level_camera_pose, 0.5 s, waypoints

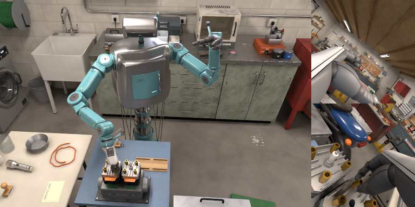R -206 1031 752, 0 100 0, 28 0 -96, 0, tips 7 37 125, 24 54 125, 6 45 69. L 222 463 1017, -80 -5 -60, -59 27 76, 96, tips 15 12 123, 21 -106 124, 4 -106 125. Base. Camera 2015, 0 62 78, 100 0 0
R448758438500600500528500404000t500500500i500500500m500500500 L555616504420495440441527576096t500500500i500500500m500500500 B500500500

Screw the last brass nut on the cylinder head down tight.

R449758438500600500528500404000t511509497i495492496m500500499
